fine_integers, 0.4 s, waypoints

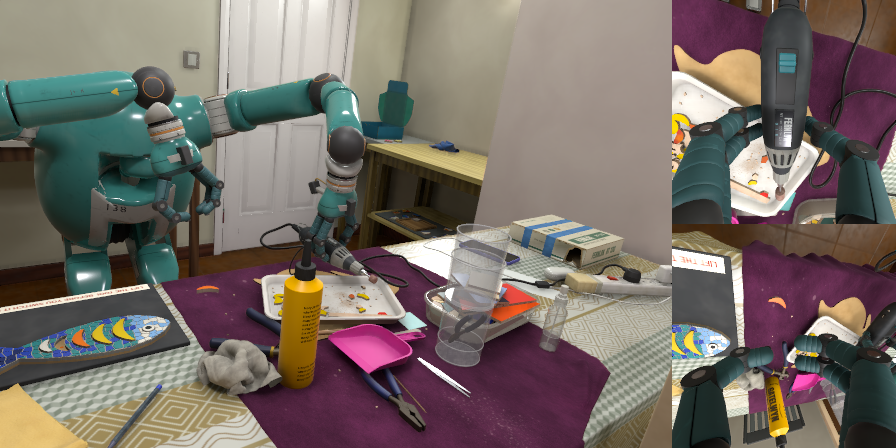R 529 15 154, 21 26 -94, -22 95 22, 20, tips 0 -19 129, 12 18 130, -12 18 130. L 583 292 76, -17 10 -98, -14 98 13, 39, tips 0 28 145, 12 -29 147, -12 -28 146. Base. Camera 1338 -272 450, -76 57 -32, 57 82 11
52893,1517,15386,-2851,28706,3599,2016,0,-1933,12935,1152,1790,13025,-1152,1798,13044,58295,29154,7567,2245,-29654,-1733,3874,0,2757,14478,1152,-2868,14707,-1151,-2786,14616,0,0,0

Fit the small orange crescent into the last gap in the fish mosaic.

53135,2486,11063,-9791,28076,1538,2035,0,-1897,12939,1151,1829,13039,-1152,1853,13052,62508,24050,7655,2133,-29736,-1817,2382,0,-396,13104,1152,-97,13770,-1151,-217,13744,-7,-6,0
